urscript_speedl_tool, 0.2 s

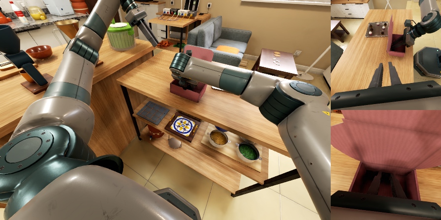R 145 416 573, 34 77 55, 85 0 -52, 32. L -54 227 697, 60 79 -14, -23 0 -97, 20. Base. Camera 441, 0 74 67, 100 0 0

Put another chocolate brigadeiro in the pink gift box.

speedl(in_tool([-0.001, -0.003, 0.002, -0.01, 0.00, 0.00]), a=5) # right
rq_move(172) # right
speedl(in_tool([0.000, 0.000, 0.000, 0.00, 0.00, 0.00]), a=5) # left
rq_move(215) # left
set_base([0.000, 0.000, 0.00])
